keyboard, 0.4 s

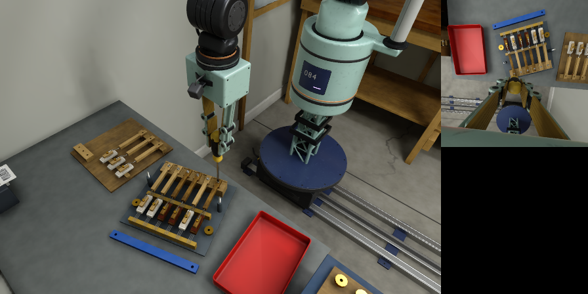R -2 560 565, 0 100 0, -71 0 71, 31. Base. Camera 785, 1 72 70, 100 -1 0

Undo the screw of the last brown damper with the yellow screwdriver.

> s1 q36 x9
